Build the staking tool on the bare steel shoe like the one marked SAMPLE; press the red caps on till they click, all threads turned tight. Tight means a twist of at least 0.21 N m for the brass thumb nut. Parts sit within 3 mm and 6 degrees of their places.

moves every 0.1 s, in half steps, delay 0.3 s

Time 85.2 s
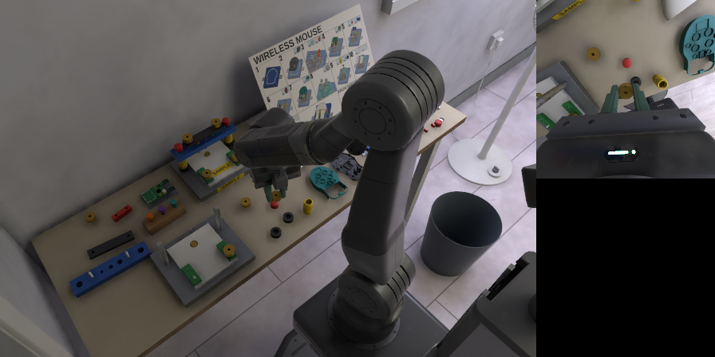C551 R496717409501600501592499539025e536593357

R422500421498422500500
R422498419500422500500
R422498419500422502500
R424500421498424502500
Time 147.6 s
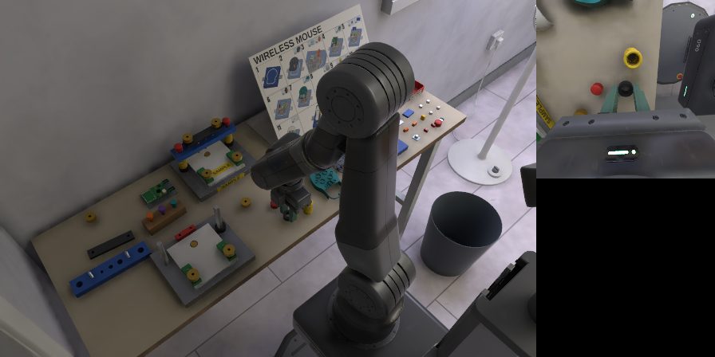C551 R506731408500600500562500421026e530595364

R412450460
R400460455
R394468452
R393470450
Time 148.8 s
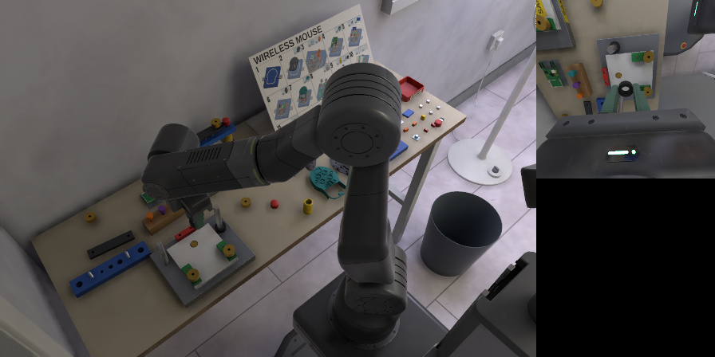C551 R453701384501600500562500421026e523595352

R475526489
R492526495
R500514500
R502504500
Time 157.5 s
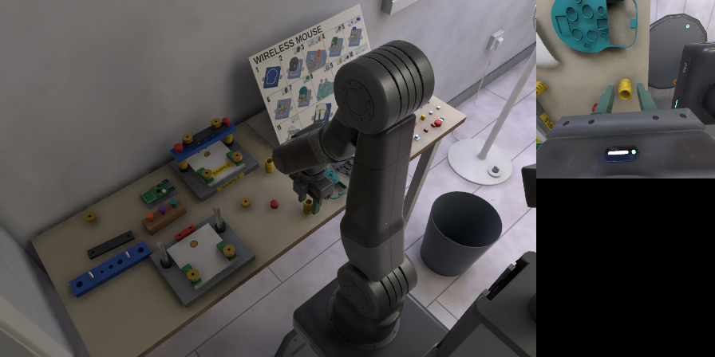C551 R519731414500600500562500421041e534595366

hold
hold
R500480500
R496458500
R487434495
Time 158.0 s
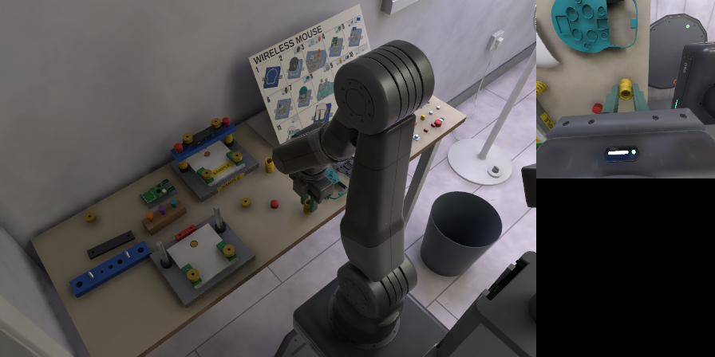C551 R519731414500600500562500421023e534595366

R471418491
R447420484
R422434478
R400448473
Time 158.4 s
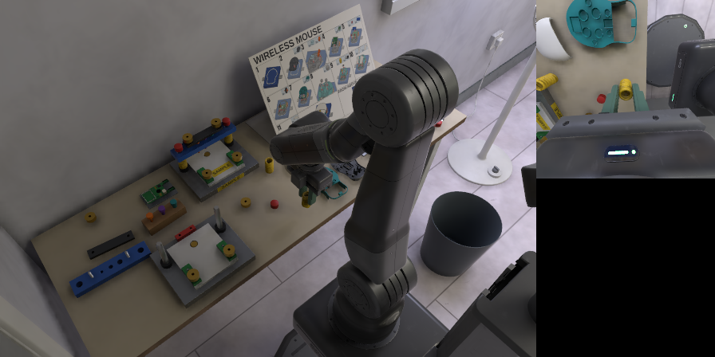C551 R517720414500600500562500421023e540593358

R389458470
R383464469
R383466467
R387468468
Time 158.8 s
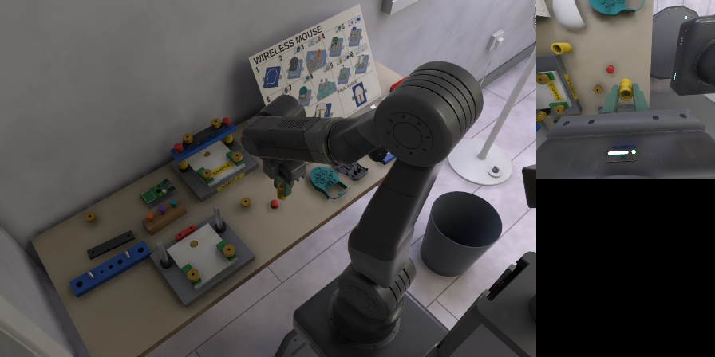C551 R499706409500600500562500421023e545593350

R395472471
R416488477
R439504483
R465516492
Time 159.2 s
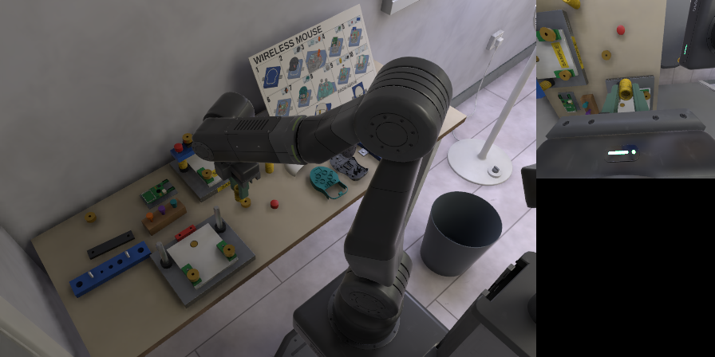C551 R474698402500600500562500421023e538593352

R486522499
R498514500
hold
hold
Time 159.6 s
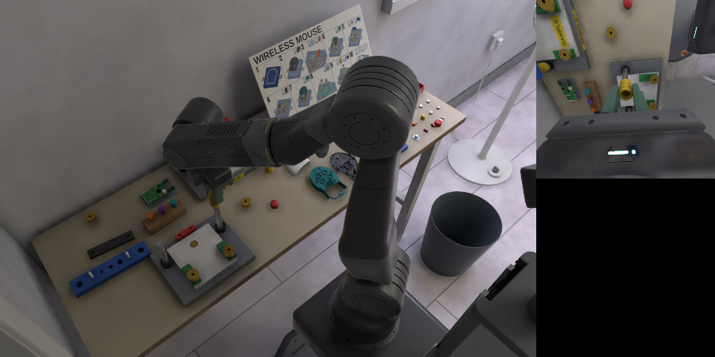C551 R463699399500600500562500421023e530594355

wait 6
R502500498
hold
hold
hold
R502502500
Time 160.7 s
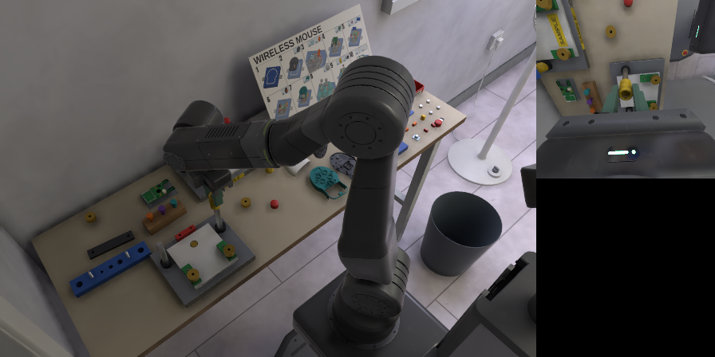C551 R462701399500600500562500421023e529594355

R504508500
R502512500
R500512500
R502516500
R502524498
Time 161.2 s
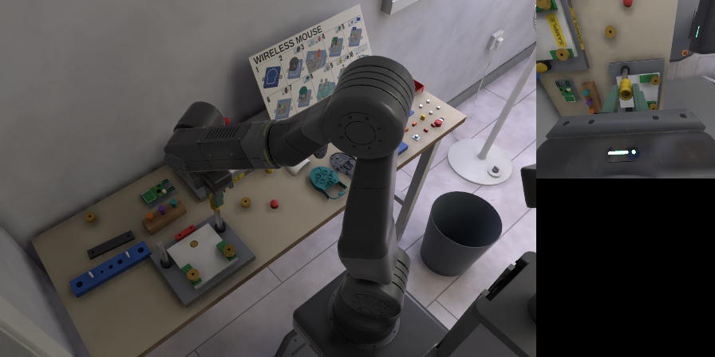C551 R463702399500600500562500421023e528594355

R502534498
R502544498
R502552498
R502552498
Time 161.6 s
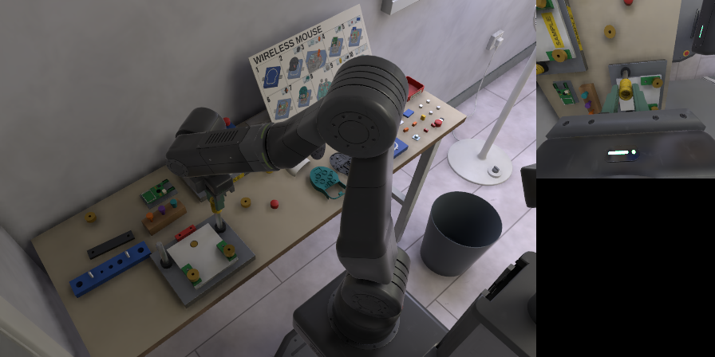C551 R463706399500600500562500421023e526595356

R502544498
R502534498
R502522498
R502514498
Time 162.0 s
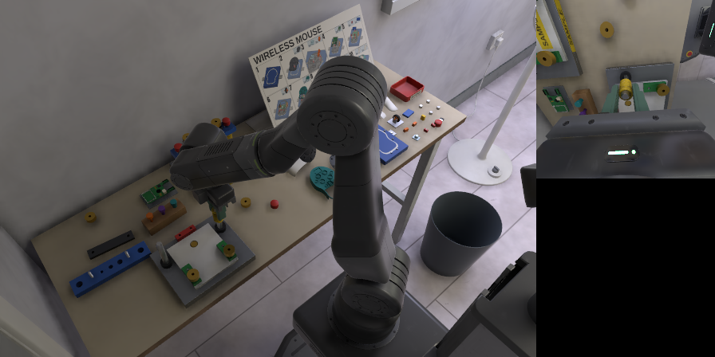C551 R463717399500600500562500421023e520597359

R502506498
hold
hold
R502500498500500500510
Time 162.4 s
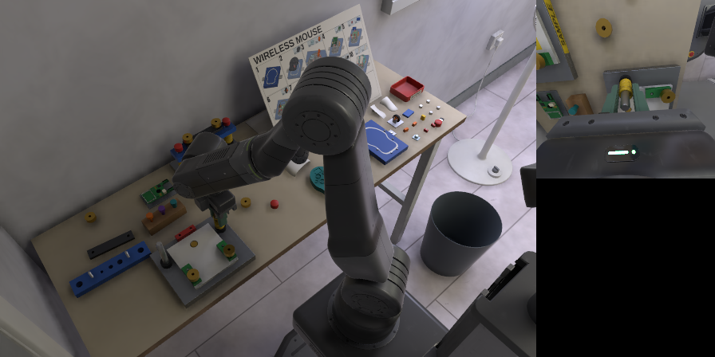C551 R463722399500600500562500421023e516598360

hold
hold
hold
hold
hold
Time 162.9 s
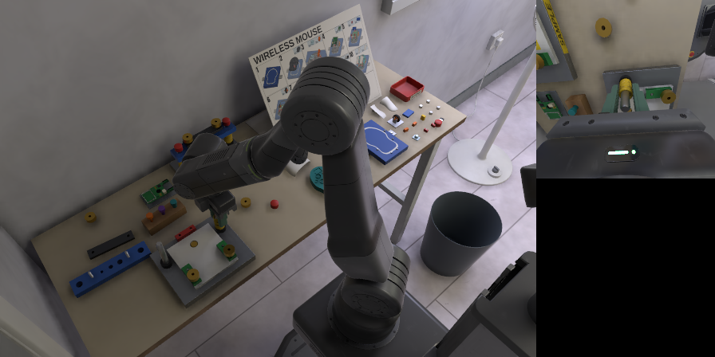C551 R463723399500600500562500421023e515598360

R502488500
R502474500
R506464503500498500500
R511460507500494500500
R526464523500484500508
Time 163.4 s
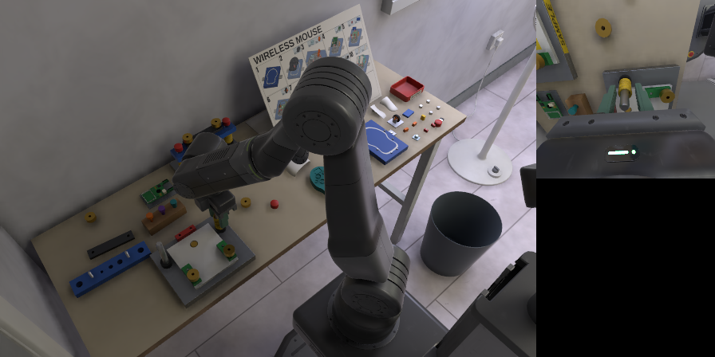C551 R463721399500600500562500421033e516598360

R548474543500472500500
R563486565500458500500
R569496584500448500500
R564500597500442498500
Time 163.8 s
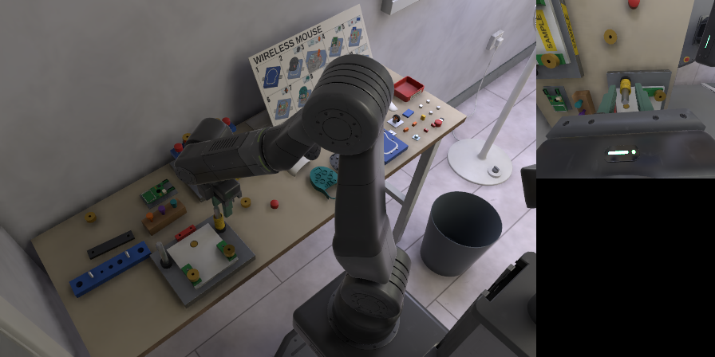C551 R467713402500600500569500427033e522596359

R557502607502438498500
R549502610502438500500
R542502611500440500500
R537504605500446498500
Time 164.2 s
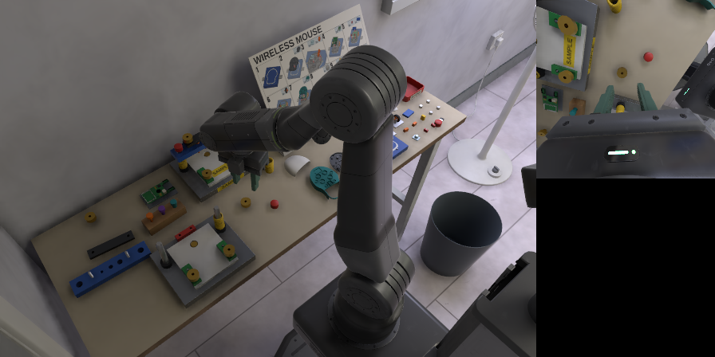C551 R481712421500600499591500460041e526596364

R530510592502454498500
R525514565502466500500
R522518537502480500500
R517522514502490500500
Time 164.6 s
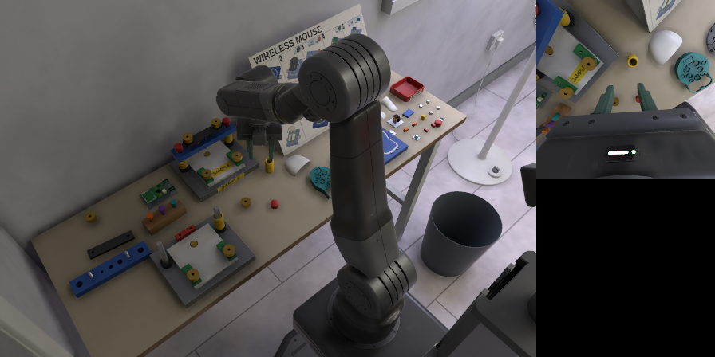C551 R489713442500600499600500497041e523599376

R510524501
R504518496
hold
hold
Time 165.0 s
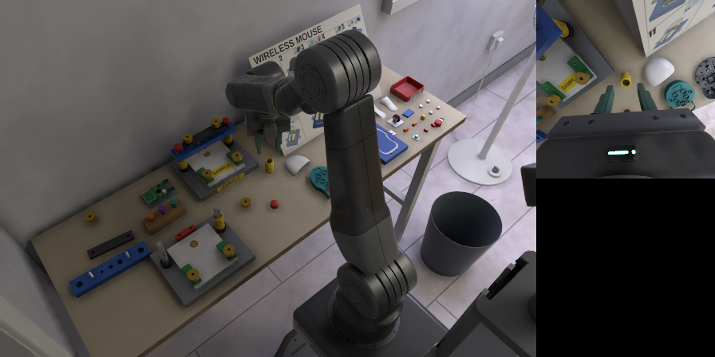C551 R494718452500600500599500515041e522602384

hold
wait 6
R498512496
R499526494
R501536494
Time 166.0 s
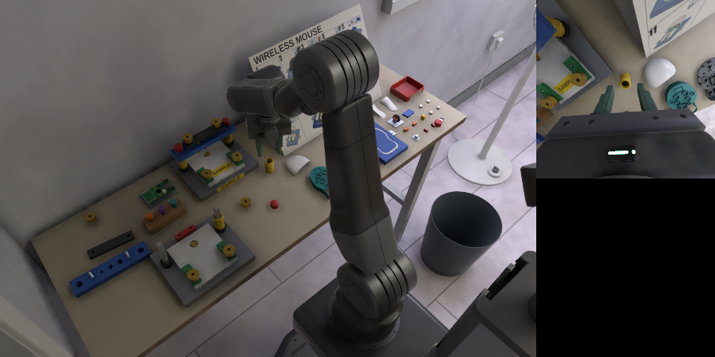C551 R494720451500600500599500515041e521602385

R500540496
R500536496
R502524498
R502510500
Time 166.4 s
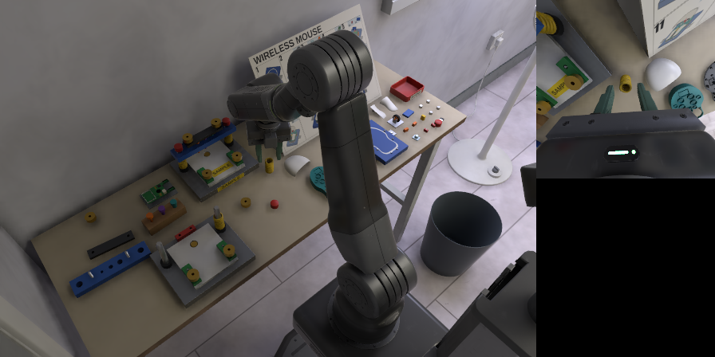C551 R494726451500600500599500515041e519604387

hold
R500498498
R500498498500500500460
hold
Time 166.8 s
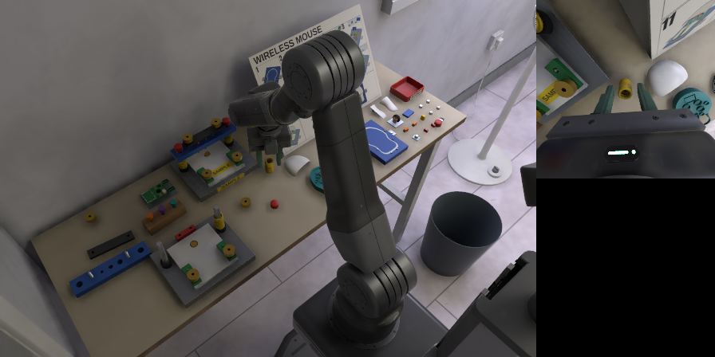C551 R494731451500600500599500515041e517606390

hold
hold
hold
hold
hold
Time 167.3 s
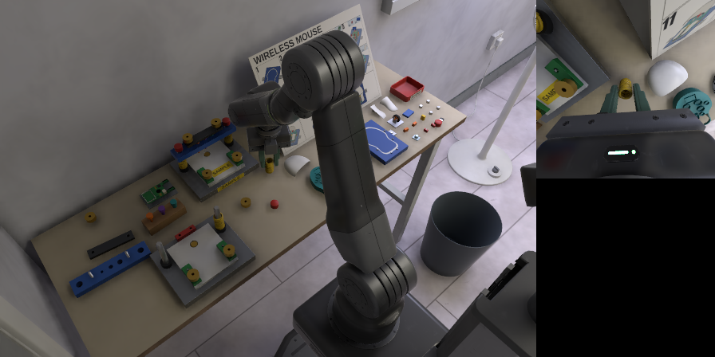C551 R494730450500600500599500515026e517606390

hold
R500480498
R498458496
R493436487
R484424476
R468428458
R454440441
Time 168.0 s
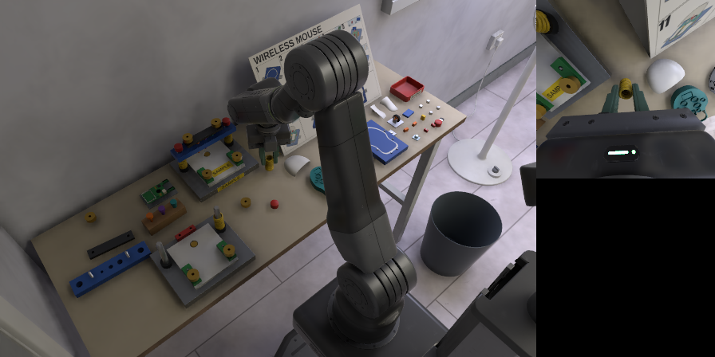C551 R494728450500600500599500515023e519604387

R438456423
R429470410
R426476405
R424478405
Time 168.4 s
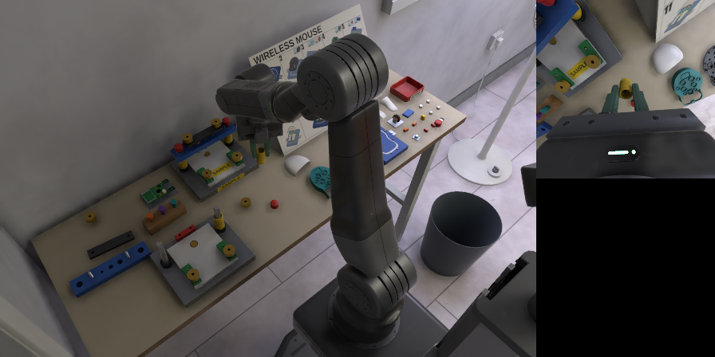C551 R487712442500600500599500515023e523599376

R424478403
R424478403
R424476405
R424476405
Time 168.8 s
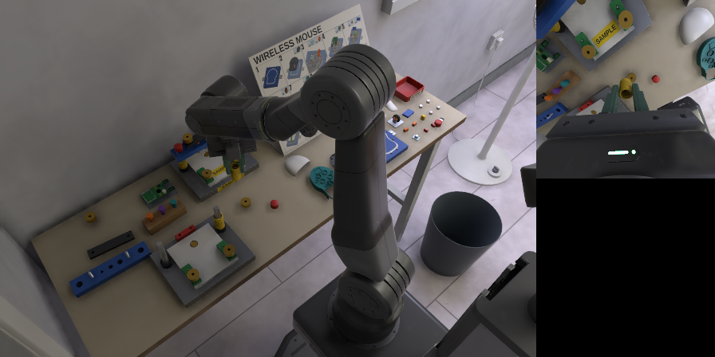C551 R471706422500600500599500515023e523597365

R424478403
R424478405
R425480409
R431486414500502500500
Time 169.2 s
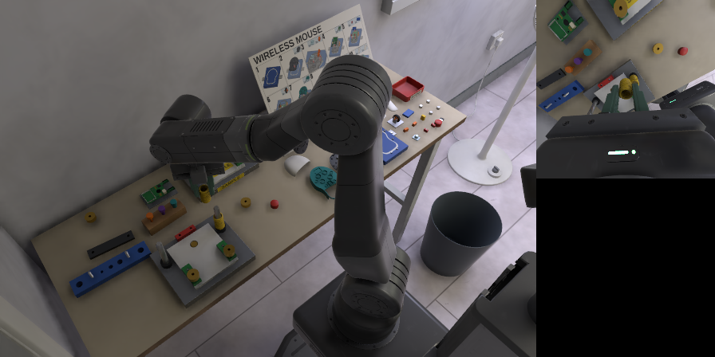C551 R456701404500600500599500515023e521596358

R445500432
R461510452
R479518474498500502500
R493520489
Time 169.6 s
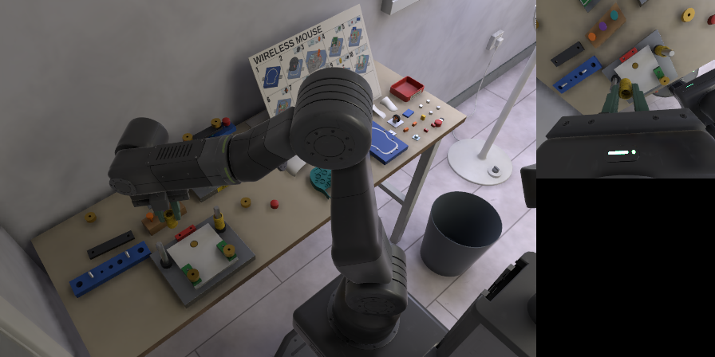C551 R438697381500600501599499514023e516597353

R500514498
hold
hold
hold
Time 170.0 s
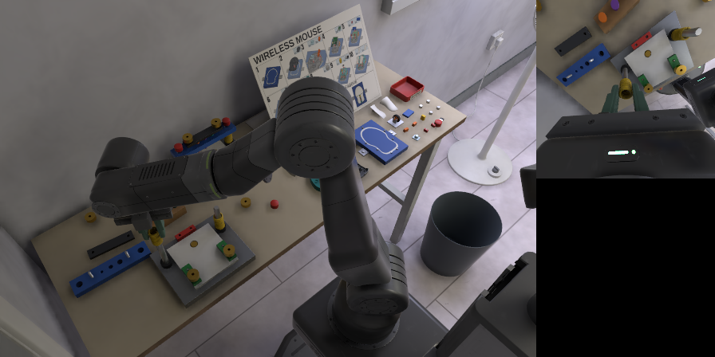C551 R432700374500600500599500514023e511599351

hold
hold
R504498502
hold
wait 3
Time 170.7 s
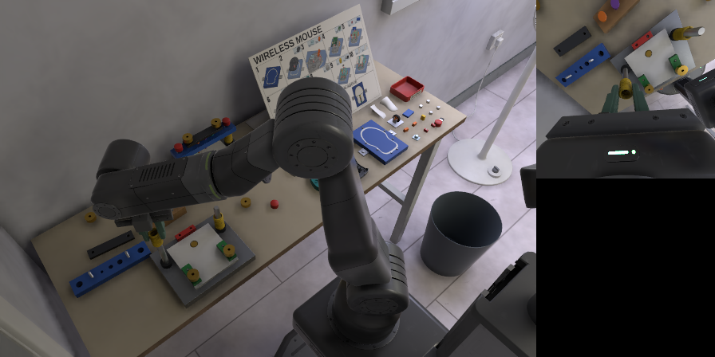C551 R432701374500600500599500514023e511599351

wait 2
R500502502
R500508502
R500510500
R502512500
R502516500
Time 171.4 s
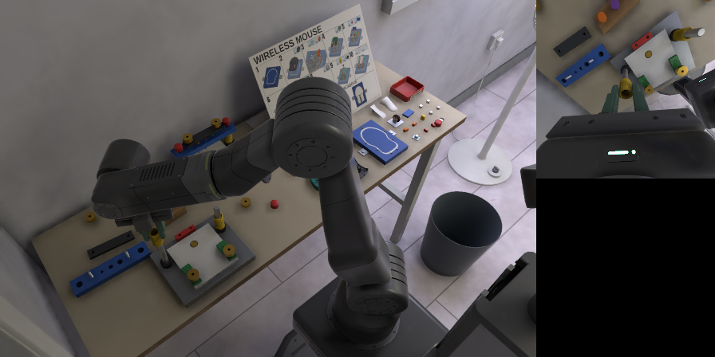C551 R432701375500600500599500514023e510599351

R502522500
R502534500
R502544500
R502550500
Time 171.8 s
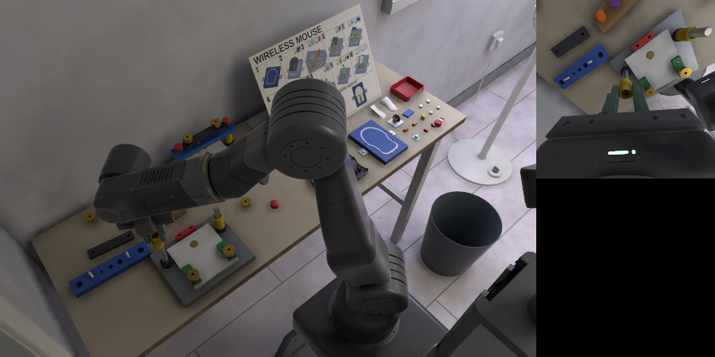C551 R432705375500600500599500514023e509600351

R502550500
R502542500
R502534500
R504524500
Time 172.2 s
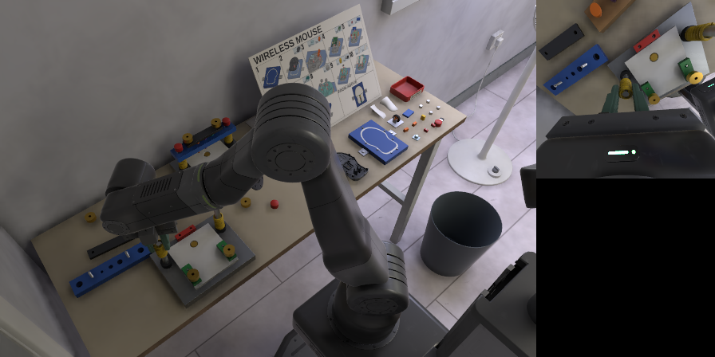C551 R432715375500600500599500514023e504602352

R502512500
hold
R502500500
hold
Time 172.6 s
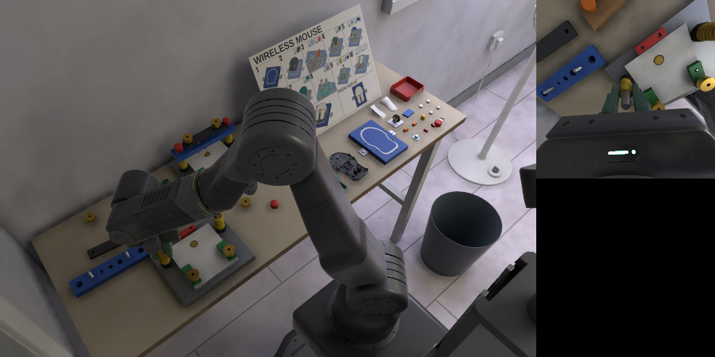C551 R432722375500600500599500514023e499604352

hold
R502498500500500500510
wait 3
R502496500
R502480500
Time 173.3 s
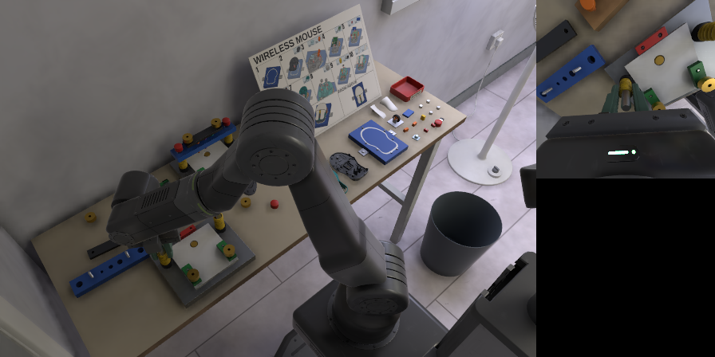C551 R432722375500600500599500514027e499604352

R502460500
R498440500500506500500
R490432501500512500525
R478444500500522500500
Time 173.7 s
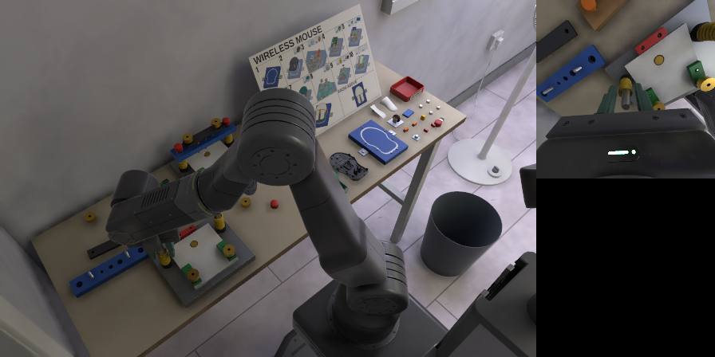C551 R432721375500600500599500514033e500604352

R466464498500534500500
R448488498500550500500
R432504499500564500500
R426522500500570500500
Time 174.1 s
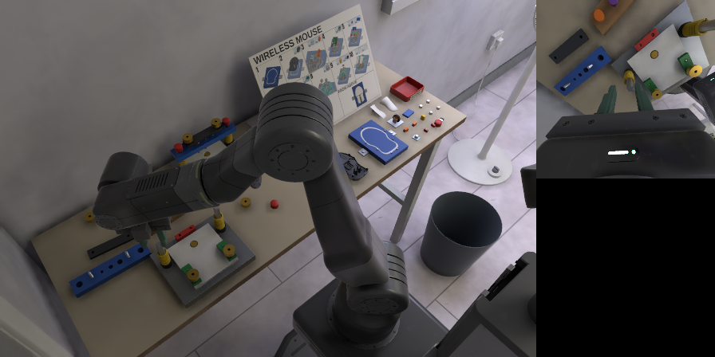C551 R430709375500600500600500508033e504601352

R426534498500572502500
R430542498500568502500
R438544499500562500500
R450546499500550500500
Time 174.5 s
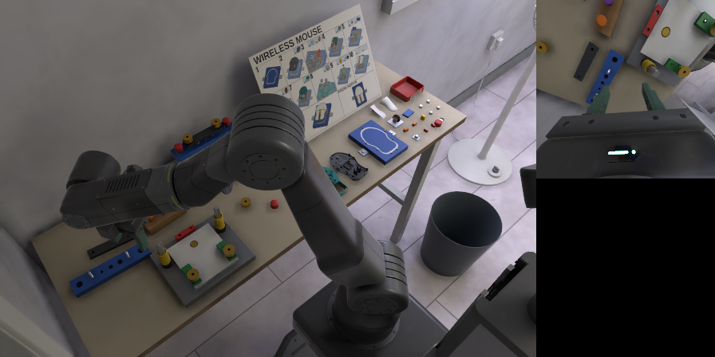C551 R415709374501600500592499461058e493607352

R464546498502536502500
R482540498502522502500
R494528499
R500514500
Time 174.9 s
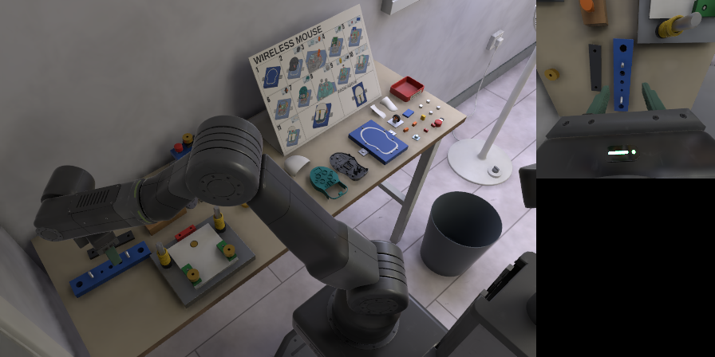C551 R401719374501600500565499424058e479617352

hold
hold
hold
hold
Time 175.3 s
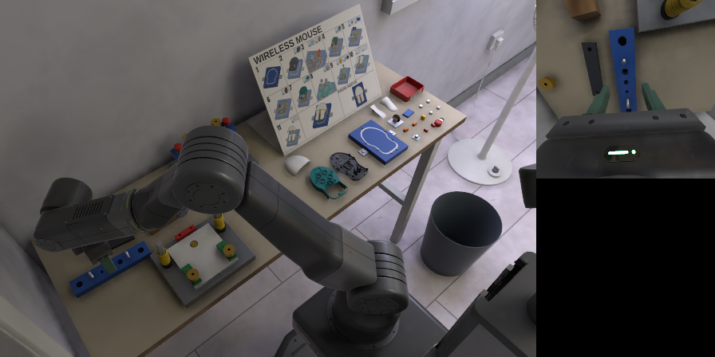C551 R398725374501600500557500418058e475620352

R502508498500500500493
R504522498
R504534498
R504538500
R504532500
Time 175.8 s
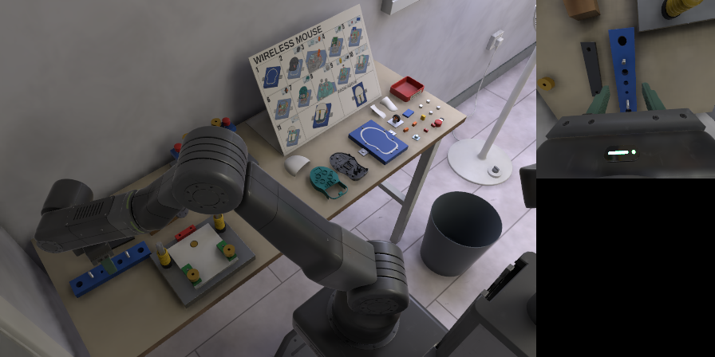C551 R398727374500600500557500418058e475621352

R502518500
R502508498
hold
hold
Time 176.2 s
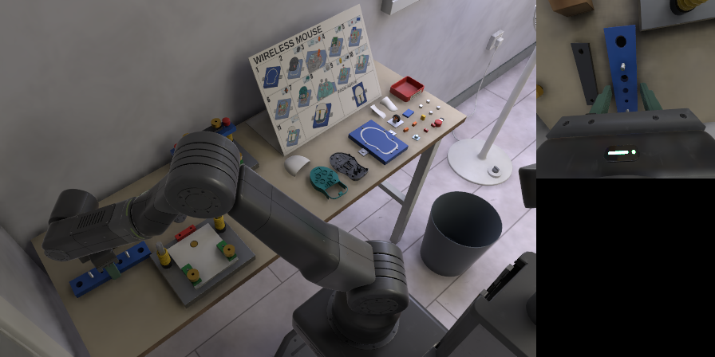C551 R398734374501600500557500418051e472623353

R502496500500502502460
R502496500500502502460
R502498500500500500460
hold
R502500500500500500490
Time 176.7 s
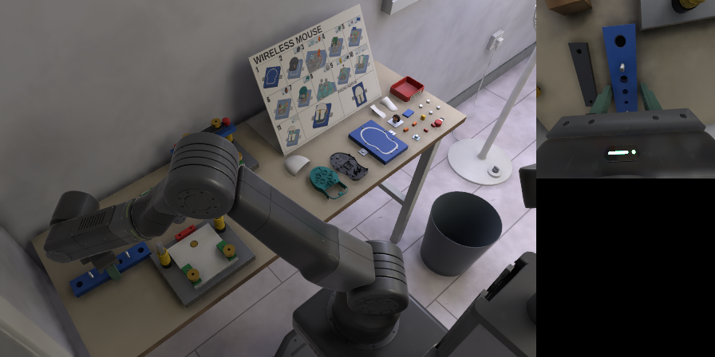C551 R398735374500600500557500418051e471624353

R502500500500500500490
R502500500500500500490
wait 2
R502482500
R504460500
R514430503
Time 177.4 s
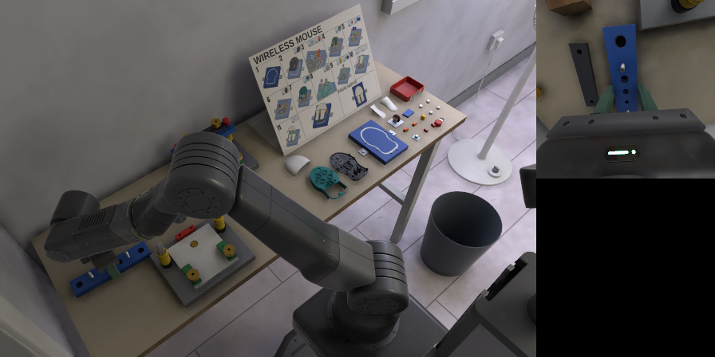C551 R398735374500600500557500418042e471624353

R527408507500498500500
R549406511
R569416517500498500500
R588428524500496500500
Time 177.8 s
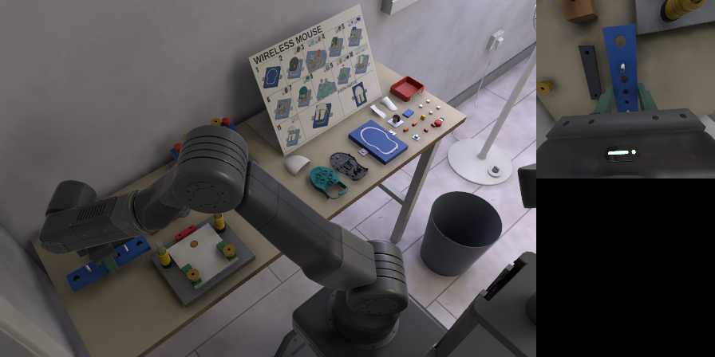C551 R400725374500600500557500418042e475620352

R602438527500496500500
R608446528500496500500
R608452528500496500500
R604466527
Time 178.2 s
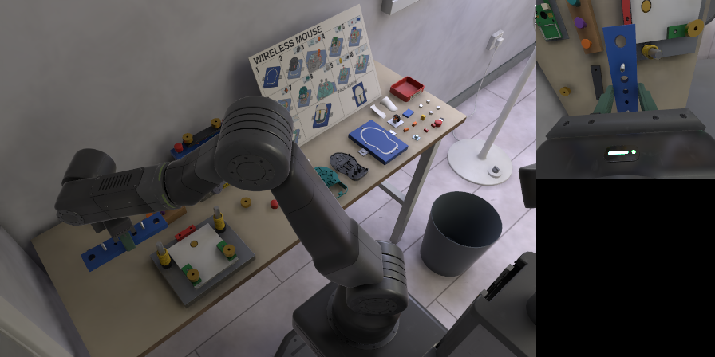C551 R416708379500600500559500419042e492608353

R594482524500498498500
R573504518500496498500
R549520513
R527526507
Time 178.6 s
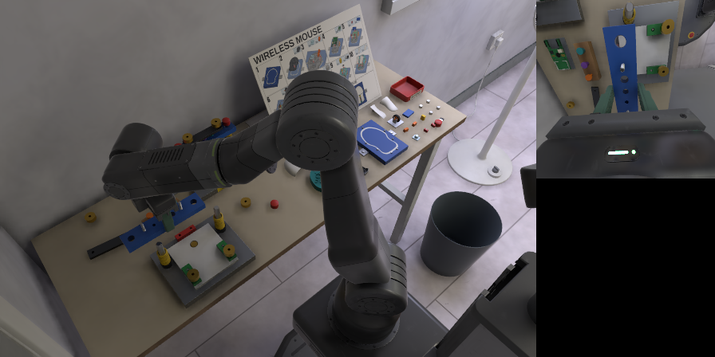C551 R436700384499600500561501420042e512598354

R512522503
R504512500
hold
hold
